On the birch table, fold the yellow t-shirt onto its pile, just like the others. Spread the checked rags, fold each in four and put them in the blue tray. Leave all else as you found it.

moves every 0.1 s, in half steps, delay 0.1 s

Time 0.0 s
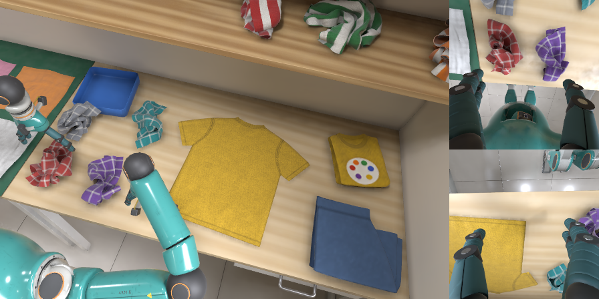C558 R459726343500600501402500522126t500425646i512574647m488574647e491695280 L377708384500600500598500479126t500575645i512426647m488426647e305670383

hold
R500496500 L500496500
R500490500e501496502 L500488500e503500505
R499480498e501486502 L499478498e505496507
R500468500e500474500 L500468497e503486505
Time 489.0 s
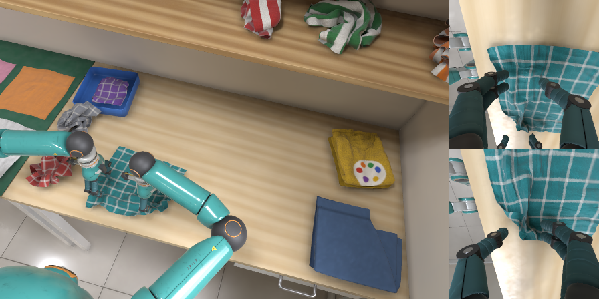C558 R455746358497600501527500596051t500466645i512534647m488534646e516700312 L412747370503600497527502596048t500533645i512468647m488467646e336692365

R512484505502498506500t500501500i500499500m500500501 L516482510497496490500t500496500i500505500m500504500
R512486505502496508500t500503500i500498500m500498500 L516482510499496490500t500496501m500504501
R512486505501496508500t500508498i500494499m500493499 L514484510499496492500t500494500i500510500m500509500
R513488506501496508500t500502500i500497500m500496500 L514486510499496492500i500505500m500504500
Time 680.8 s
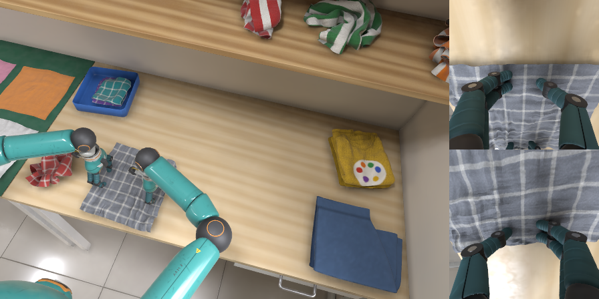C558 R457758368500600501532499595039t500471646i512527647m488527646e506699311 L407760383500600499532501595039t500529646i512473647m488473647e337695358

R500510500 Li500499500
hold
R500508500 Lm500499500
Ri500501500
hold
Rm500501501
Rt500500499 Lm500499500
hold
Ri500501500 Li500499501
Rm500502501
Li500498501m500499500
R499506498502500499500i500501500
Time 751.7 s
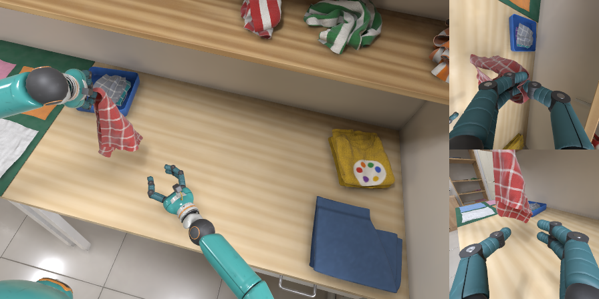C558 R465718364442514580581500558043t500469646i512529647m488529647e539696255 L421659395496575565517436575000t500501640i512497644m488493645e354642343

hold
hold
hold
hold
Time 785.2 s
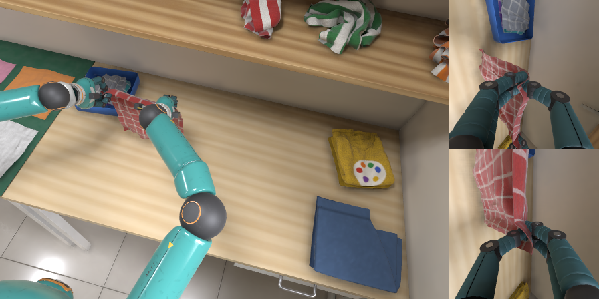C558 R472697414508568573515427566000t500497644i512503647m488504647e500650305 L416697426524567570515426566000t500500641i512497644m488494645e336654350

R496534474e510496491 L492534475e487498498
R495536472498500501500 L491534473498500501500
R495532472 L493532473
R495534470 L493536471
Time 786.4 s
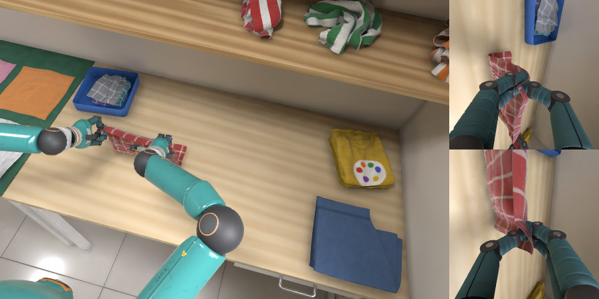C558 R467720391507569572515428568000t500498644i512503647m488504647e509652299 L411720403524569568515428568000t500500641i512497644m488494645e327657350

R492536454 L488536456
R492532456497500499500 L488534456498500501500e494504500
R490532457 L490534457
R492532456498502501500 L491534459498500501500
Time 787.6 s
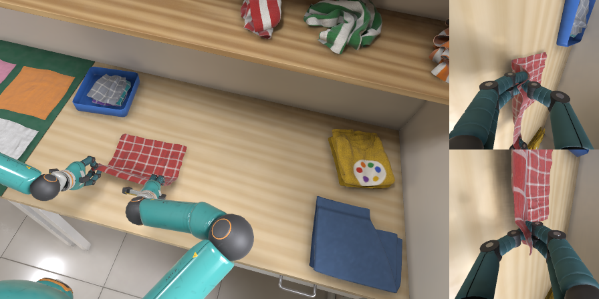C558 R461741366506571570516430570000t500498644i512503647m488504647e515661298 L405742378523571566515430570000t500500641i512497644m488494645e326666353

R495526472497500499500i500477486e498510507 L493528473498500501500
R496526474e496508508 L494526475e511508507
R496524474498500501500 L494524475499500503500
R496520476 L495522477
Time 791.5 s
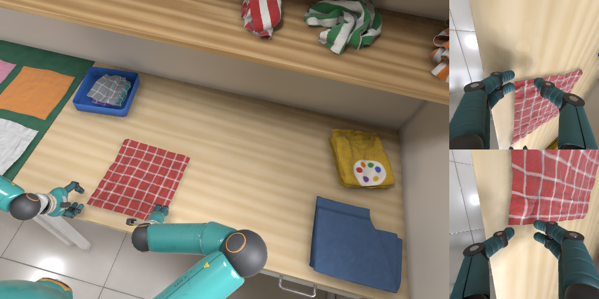C558 R466753341503586551518450585032t500475645i512524647m488524647e522662290 L390754358519587546519451585032t500525646i512476647m488476647e316668350

R518478503490500501500i500501500m500501500e501472477 L487474511490500503500t500501500
R516470505490500501500t500499500m500501500e500468475 L488468514489500504500i500499500
R513468508490500501500t500499500i500501500m500501500e501472477 L490466516489500504500t500501500i500499500m500499500
R512468511489500504500m500501500 L497466516488500502500
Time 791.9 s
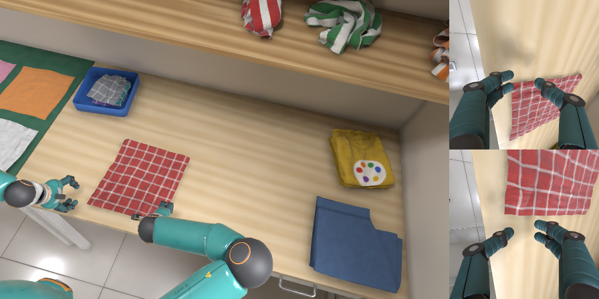C558 R469747342501590544519457588034t500474645i512525647m488525647e523656284 L388747360517591539521458589034t500526646i512475647m488475647e311662346

R511470513488500502500t500499500i500501500m500501500 L499472515488498502500t500501500i500499500m500499500
R507474517488500502500 L504476518488500502500
R504478518487500504500t500499500i500501500m500501500 L508478518488500502500t500501500i500499500m500499500e507482496
R502480520487500504500 L511480522486500502500e510482499
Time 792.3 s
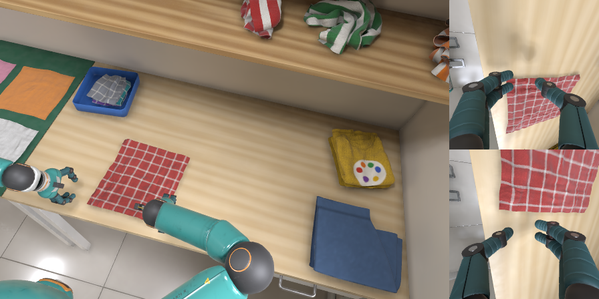C558 R471742345499594535520466592036t500473646i512526647m488526647e522653282 L388742364516594530521467592036t500527646i512474647m488474647e310659344

R502482525489500504500 L514482523486500502500i500499500
R503484528489500504500 L517484526488500502500
R503486530487500504500t500499500i500501500m500501500 L519484525488500502500
R502486533487500504500 L521484527487500500500
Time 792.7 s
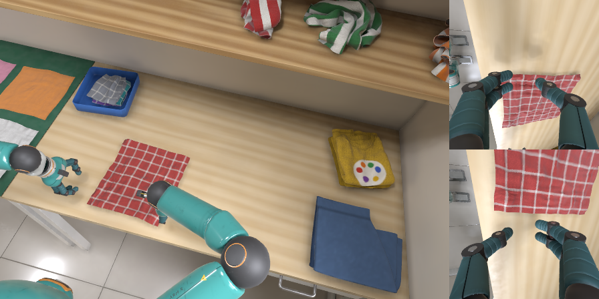C558 R471738351496596526521475595037t500472646i512526647m488526647e519652285 L392738369514597520521477595037t500527646i512473647m488474647e314657345

R500488534489500504500 L522486529487500500500t500501500m500499500
R501488535489500504500 L524488530488500502500
R501488537489500504500 L526488529488500502500
R499490536489500504500e478502530 L526490529490500501500
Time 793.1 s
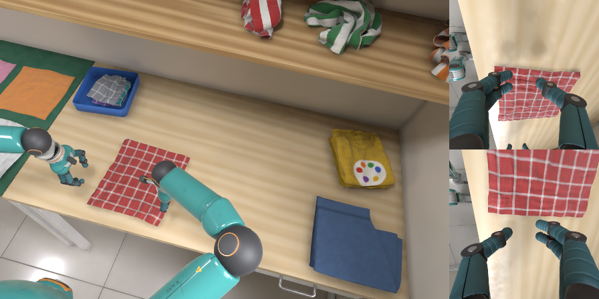C558 R471735358493598517521485596038t500472646i512527647m488527647e516653291 L397735375513598511521486597038t500528646i512473647m488473647e320658348

R498494534489500504500e478504530 L526492529489500499500
R496492535489500506500e480508530 L526494527489500499500
R498494534491500505500 L525494526490500501500i500499500
R500496532490500503500 L525494526492500501500
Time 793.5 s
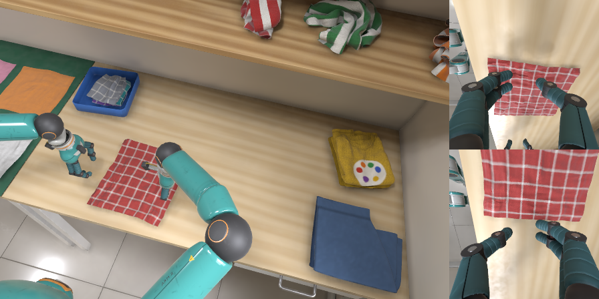C558 R471733364489599510522493597038t500472646i512527647m488527647e512654296 L402734380513599504522493597038t500528646i512473647m488473647e325660351

R499498530492500502500 L524496522492500501500
R496498527492500502500 L521498520494500500500e534504508
R497498522494500502500 L518498517494500500500
R498498513 L511498509
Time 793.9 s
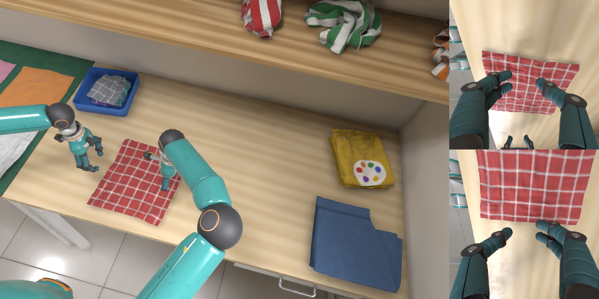C558 R470733370487599504522499598038t500472646i512527647m488527647e508656303 L407733385513599498522499598039t500528646i512472647m488473647e333662353

L503500503
R500498500500500500500
hold
R500502500 L500502500
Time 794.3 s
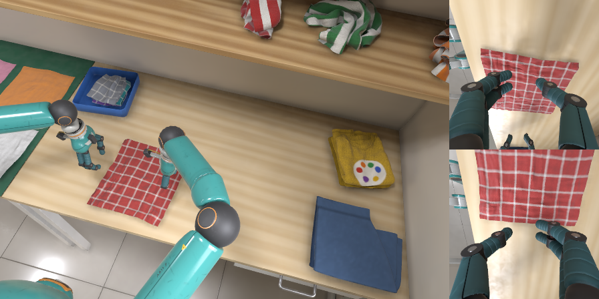C558 R470732371487599503522500598038t500472646i512527647m488527647e507657304 L408733385513599496522501598039t500528646i512472647m488473647e335662353

R496510501499502498500 L505510503501502502500
R494520502501504496500 L510520505502504506500
R492526502499504492500 L515528508502506508500
R490530501499506490500 L518532509502506508500
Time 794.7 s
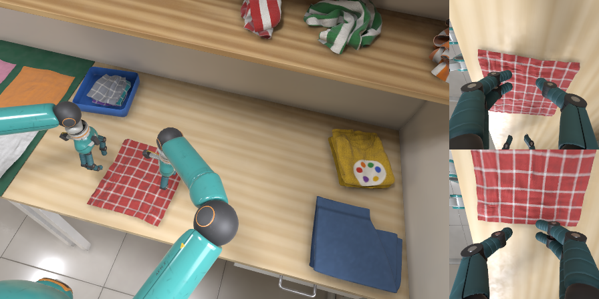C558 R469736372490599503524499597038t500472646i512527647m488527647e505658306 L410736386510599497524500597039t500528646i512472647m488473647e339664354

R488534502499508490500 L520536508501506510500
R488538502499506492500e477504520 L520538510501506510500
R490540503499506492500 L518538509502506508500
R490538503499506492500 L513538508502506508500
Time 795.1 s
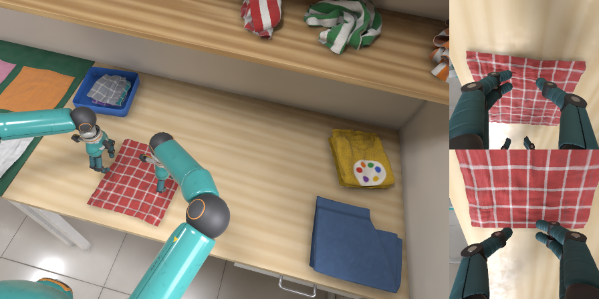C558 R467744372497600503529498596038t500472646i512527647m488527647e501659310 L414744388503600498529501596039t500528646i512472647m488473647e348669356

R492538501 L510538505502504506500
R496534501501502497500 L509536503501504504500e521516501
R500532500499502498500 L505534503e517510501
R499528498 L503530501e507514502
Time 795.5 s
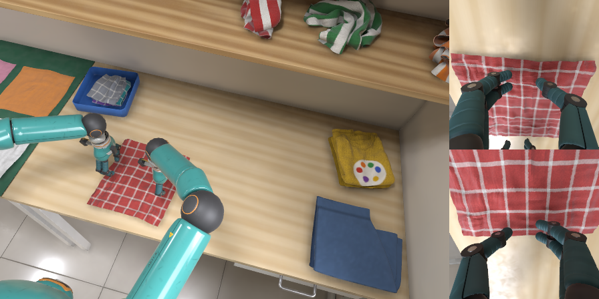C558 R466752373500600502531498595038t500472646i512527647m488527647e498663313 L416752389499600499531501595039t500528646i512472647m488473647e353673356

R498524501 L500526500e499516503
R499524498 L497526499e501512502
R500516500 L500518500e503508501
R500514500 L500516500
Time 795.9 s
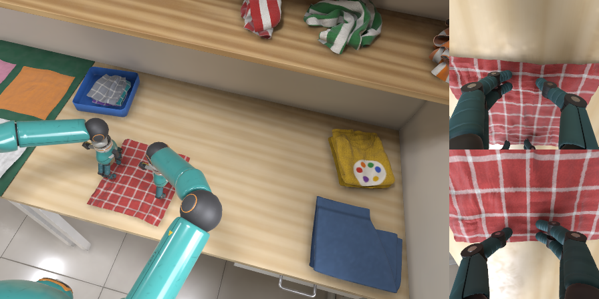C558 R466756373501600502531498595038t500472646i512527647m488527647e498665314 L415757390500600499531501595039t500528646i512472647m488473647e353675357

hold
hold
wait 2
R500500500
R500502500 L500502500
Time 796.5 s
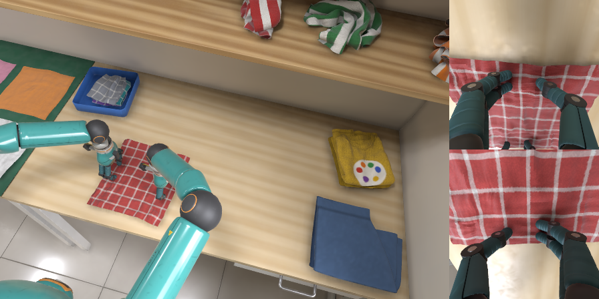C558 R466757373501600502531498595038t500472646i512527647m488527647e498666314 L415758389500600499531501595039t500528646i512472647m488473647e353676357

R500506500 L500506500
R500508500 L500508500
R500508500 L500508500
R499508498i500501500m500501500 L500508500
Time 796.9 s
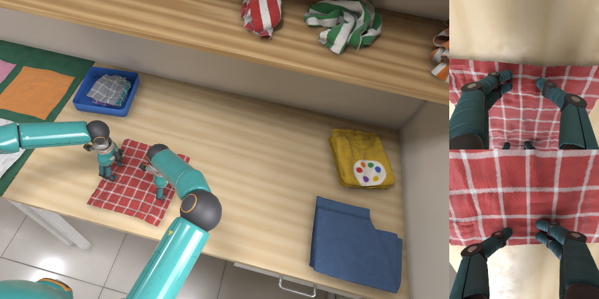C558 R466758373501600503531497595038t500472646i512526647m488526646e498666314 L415760390500600499531501595039t500528646i512472647m488473647e353677357

R499508498 L500508500
Rm500502501 Lt500501500
L500508500
hold
Rt500499500i500502500 Lt500501500
hold
Rm500502501 Lt500502500
Lm500499499
L500508500
Ri500501501
hold
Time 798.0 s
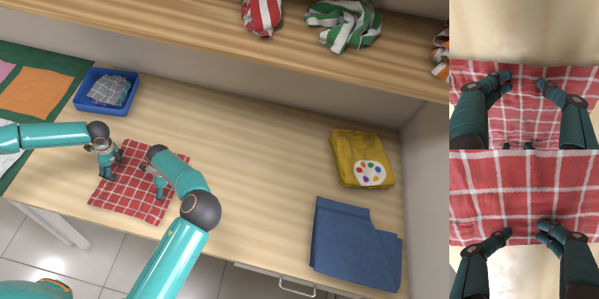C558 R466758373501600503531497595039t500471645i512528647m488527646e498666314 L415760389500600499531501595040t500529645i512472646m488472646e353677357

hold
R500508500500500500500m500503501 L500508500498500501500
R500508500502500499500
hold
hold
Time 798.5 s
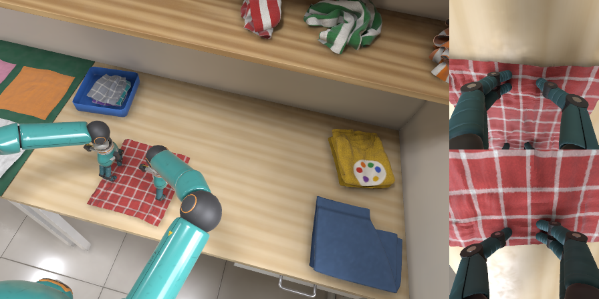C558 R466758373501600504531496595040t500471645i512528647m488528647e498666314 L415760389499600499531501595040t500529645i512472646m488472646e354677357

Rm500502501 Lm500500501
Ri500501500
Ri500501500
Ri500501500
Ri500500501 Lm500501500
Ri500499500 Li500499500
Rm500501501
Rt500504499i500496499m500497499 Lt500497499i500503499m500504499
Rt500508498i500494498m500494498 Lt500492499i500506499m500507499
Rt500510497i500493498m500492498 L500508500t500490498i500508499m500508498
Rt500510498i500493499m500493499 Lt500489497i500509498m500508498
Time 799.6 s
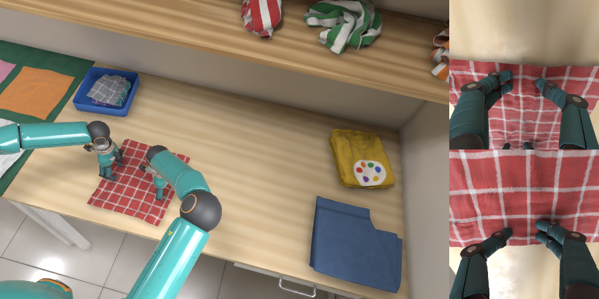C558 R466758373501600504531496595031t500476644i512524646m488524645e498666314 L416760390500600499531501595032t500525644i512476646m488476646e354677357

Rt500508498i500493499m500493499 Lt500491497i500508498m500508498
Rt500504500m500495500 L500506500t500496500i500504500m500504500
R501506497t500501501i500498501m500498501 L500506500t500501502i500501501m500501501
R501508497t500498502i500500501 L500506500i500499502
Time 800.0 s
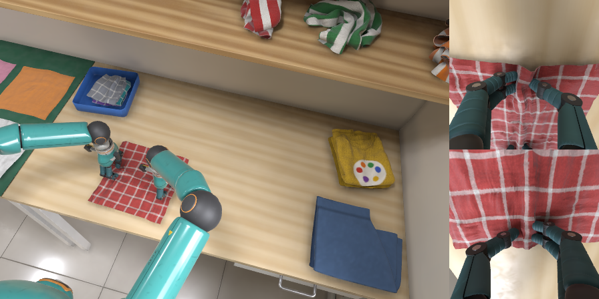C558 R466759373501600504531496595016t500484643i512517645m488517645e498666314 L416760389499600498531502595015t500515643i512483644m488483645e354678357

Lt500503502
Lm500499501
Rt500497501i500502501m500502501 Lt500504501i500497501m500498501
Rt500494501i500504501m500504501 Lt500507502i500495501m500495501
Rt500493502i500506501m500506502 Lt500508502i500494501m500494501
Rt500493502m500506502 Lt500508502i500493502m500494501
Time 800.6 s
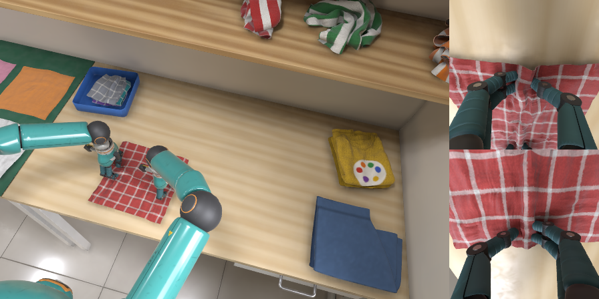C558 R466758373501600504531496595020t500481644i512519645m488518645e498666314 L416760389499600499531501595020t500519644i512481645m488481645e354678357

R502508499t500493502i500506501m500506502 L498508501498500501500t500508502i500494502m500494501
Rt500496502i500502501m500503501 Lt500504502i500497502m500498501
Ri500501501 Lt500498500i500501500m500502500
R500508500t500502500i500498500m500499500 Lt500493499i500504499m500507499
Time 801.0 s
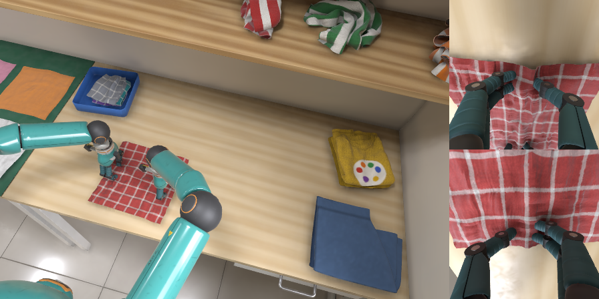C558 R466758373501600504531496595025t500479645i512522646m488520646e498666314 L416760390500600498531502595026t500521644i512479646m488478646e354678357

Rt500505499i500495499m500496500 Lt500491497i500506498m500508498
Rt500508498i500493498m500494499 L499508498t500491497i500507498m500508498
Rt500511497i500491498m500491498 Li500506499
R501506497t500510497i500492498m500491498 Lt500495499m500505499
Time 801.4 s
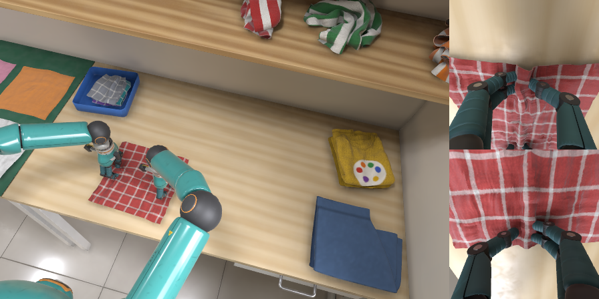C558 R466759373501600504531496595012t500486643i512516645m488515645e498666314 L416760389499600498531502595009t500512642i512486644m488486644e354678357

Ri500494499 Lt500497500i500503500
R502506499t500502500i500497500m500497500 L501506502t500499501
R500506500t500499501i500500501m500500501 Lt500501501i500501501m500499501
Rt500497502i500501501m500502502 L498508501t500502502i500500502m500498502
R500508500t500496502i500502501 Lt500503502i500499502m500497502
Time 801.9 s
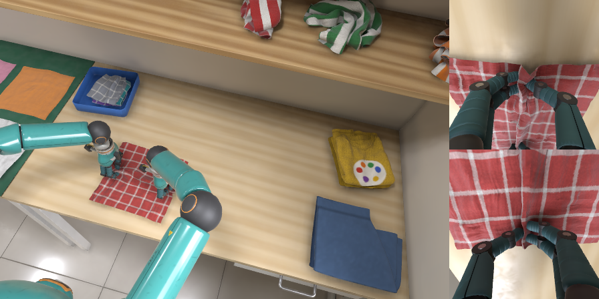C558 R466759373501600504531496595003t500491642i512511644m488509644e498666314 L416760389499600498531502595007t500511643i512487645m488488645e354678357

Ri500502502m500503502
Rt500495503i500503502m500504502
Rt500494503i500504502m500505502 L500508500i500500501m500499501
Rt500493503i500504502m500506502 Lt500498500i500502500m500502500
Rt500494503m500505502 Lt500496499i500504499m500504499
R501508497t500499501i500500501m500500501 Lt500491496i500508497m500508497
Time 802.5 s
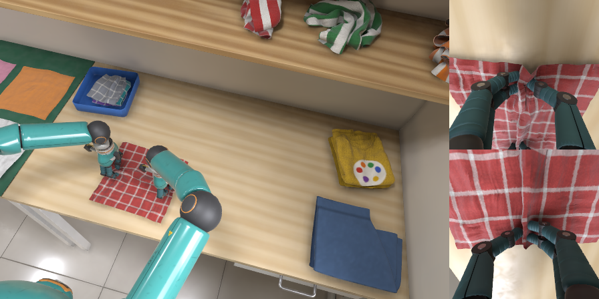C558 R466758373501600504531496595006t500489643i512512645m488512645e498666314 L416760389499600498531502595006t500511643i512487645m488489645e354678357

Rt500504499i500496499m500496499 Lt500490496i500509497m500508497
R502508499500500500500t500508497i500493498m500493498 Lt500492497i500508498m500505498
Rt500509496i500492497m500492497 Lt500493498i500506499m500505499
Rt500509496i500492497m500492497 Lt500491496i500507498m500506498
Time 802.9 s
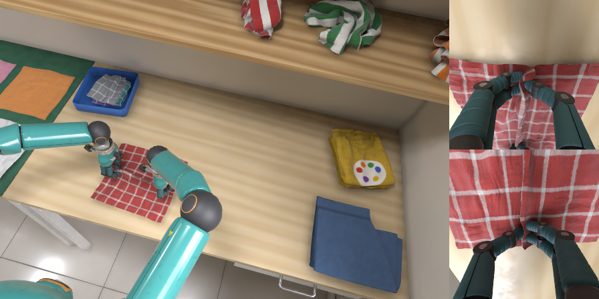C558 R466759373501600505531495595000t500492642i512509645m488509644e498666314 L416760389499600498531502595000t500507642i512492644m488492644e354678357

Rt500511495i500491497m500491497 Lt500489495i500509497m500509497
Rt500514493i500489495m500488495 L498508501t500487494i500510496m500510496
R499508498t500514493i500489495 Lt500488494
hold
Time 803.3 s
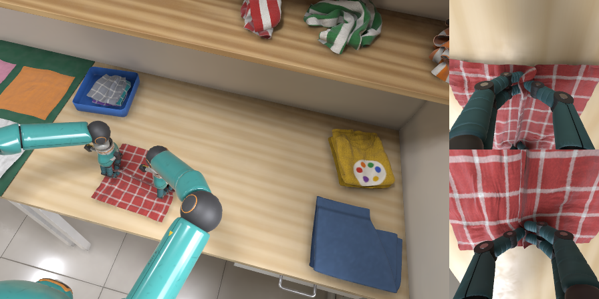C558 R466759373501600505531495595000t500493642i512508644m488509644e498666314 L416760389499600498531502595000t500506642i512492644m488492644e354678357

Rt500513494i500490496m500488496 Lt500489495i500509497
R502508499t500512494m500489496 Lt500490495m500509497
Rt500515492i500488494m500486494 Lt500487493i500511496m500511496
Rt500521488i500483492m500482492 Lt500480488i500517492m500517492
Rt500522487i500482491m500481491 Lt500479487m500518491
Li500518492
Rm500480491 L498506501t500479487
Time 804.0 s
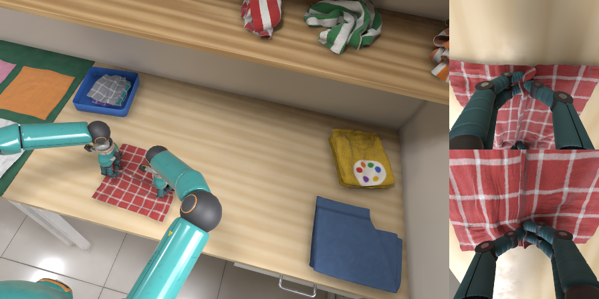C558 R466758373501600505531495595000t500494642i512507644m488509645e498666314 L416760389499600498531502595000t500506642i512493644m488493644e354678357

L498508501
hold
R503508497
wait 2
R504500499496500501500m500480490 L499500503
R504490499494500502500 L499490503
R502482499494500502500 L499480503500498500500
R502472499496500499500t500521487i500482491 L498472501m500518491
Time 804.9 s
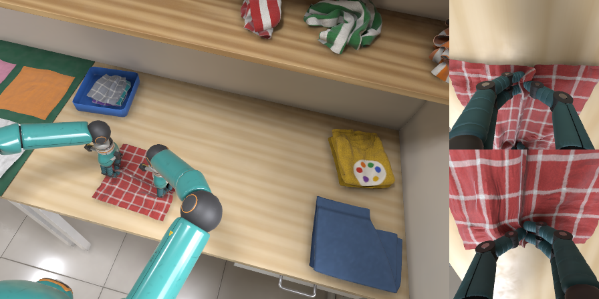C558 R466757373500600502531498595000t500495642i512507644m488507645e498666314 L416759389499600498531502595000t500505642i512493644m488493644e354677357

R503468501496500499500 L498468501t500479487
R503466501 L498466501502500499500i500518491
R503464501498498501500 L499462503
R503460501 L497460503502498499500e494472496
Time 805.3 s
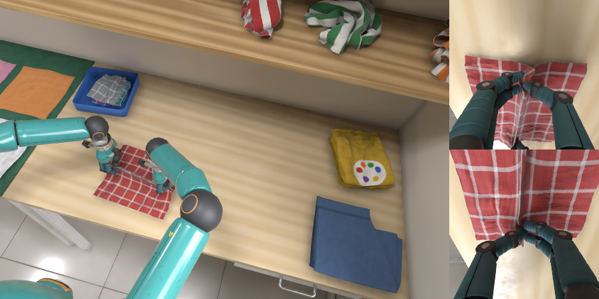C558 R466750373500600500531500595000t500495642i512507644m488507645e499663313 L416752389500600498531502595000t500505642i512493644m488493644e352673356

R501456502e497474490 L496456501504498499500
R499454504504498499500 L494454502506498498500
R499452511510496499500 L492448507509496495500
R499454517515496500500 L490450509513494494500
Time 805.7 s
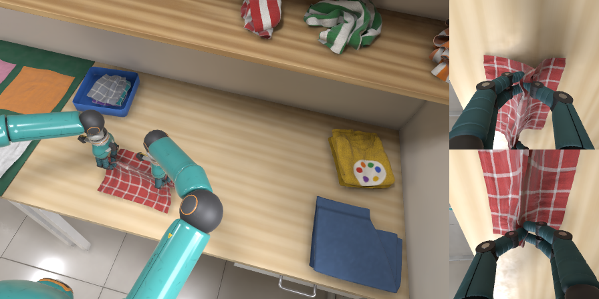C558 R465741373500600501530499596000t500495642i512507644m488507645e498659311 L416744390501600501530499595000t500505642i512494644m488493644e351668355

R497454522516496499500 L490448514516496491500
R496456527519494500500 L490452516518496490500
R497462528521494500500 L490458516518496490500
R501470529521496500500 L493464517516496491500
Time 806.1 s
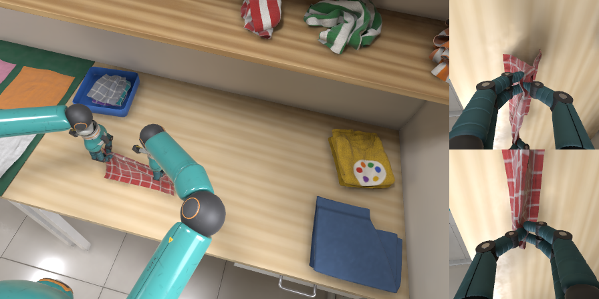C558 R465730379500599515526486596000t500495642i512507644m488507645e500653308 L414732393508599514526485595000t500505642i512494644m488494644e342661353

R503476528516496499500e498486494 L496470520515496493500e482478491
R503480530515496500500 L499478523513498494500e494482494
R505484534515496500500 L500482527513498494500
R507488534515496500500 L501488529513498494500
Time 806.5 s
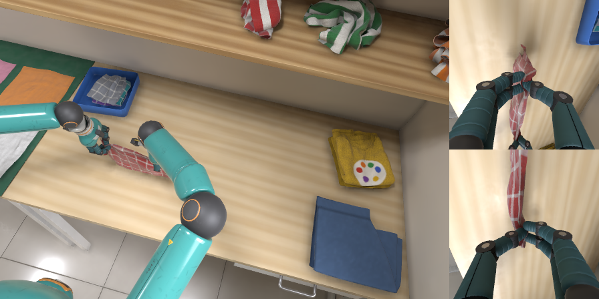C558 R465725385500596527523474594000t500495642i512506644m488507645e500652307 L414727397513596524523474594000t500505642i512494644m488494644e339657352

R506490532513498500500 L503486528511498494500
R507492529510498499500 L502490527510498497500
R504496526508498499500 L503494522510500497500
R505498522508498499500 L502498520508500498500
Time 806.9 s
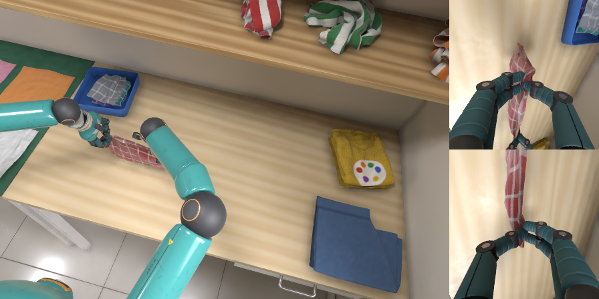C558 R466723392500594535521466592000t500496642i512506644m488507645e499653308 L414724403515594532520465592000t500505642i512493644m488493644e339657352

R504500511
R501500504 L499500504
hold
hold
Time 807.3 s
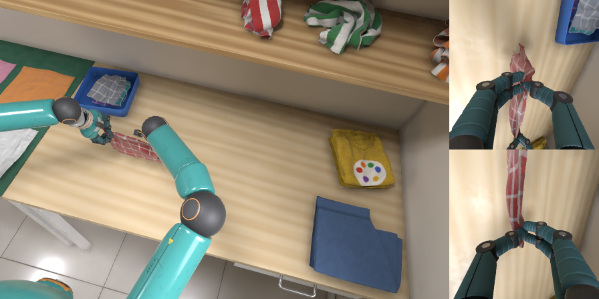C558 R467722394500593538520463591000t500496642i512506644m488507645e499653308 L415724405516593534520463591000t500505642i512493644m488493644e339658352

hold
hold
hold
hold
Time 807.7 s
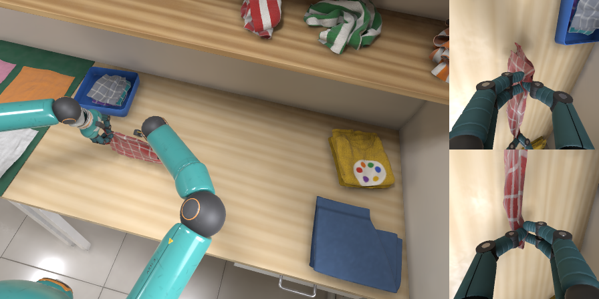C558 R467722394500593538520463591000t500496642i512506644m488507645e499653308 L415724405516593534520463591000t500505642i512493644m488493644e339658352

hold
hold
hold
hold
